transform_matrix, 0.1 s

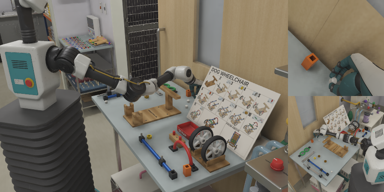R 486 -709 35, 10 -7 -99, 82 -56 12, 8, tips 15 32 124, 25 55 125, 6 56 125, -10 41 57, -21 40 52. Base. Camera -1012 -903 734, 86 30 -42, 31 -95 -5
matrix: 0.563 0.820 0.102 0.486 0.826 -0.559 -0.070 -0.709 0.000 0.124 -0.992 0.035; gripper: 0.008; thumb: 0.015 0.032 0.124; index: 0.025 0.055 0.125; middle: 0.006 0.056 0.125; ring: -0.010 0.041 0.057; little: -0.021 0.040 0.052
base: 0.000 0.000 0.000

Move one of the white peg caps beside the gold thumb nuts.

matrix: 0.541 0.838 0.062 0.486 0.841 -0.540 -0.044 -0.684 -0.003 0.076 -0.997 0.045; gripper: 0.000; thumb: 0.017 0.046 0.120; index: 0.023 0.048 0.122; middle: 0.006 0.050 0.122
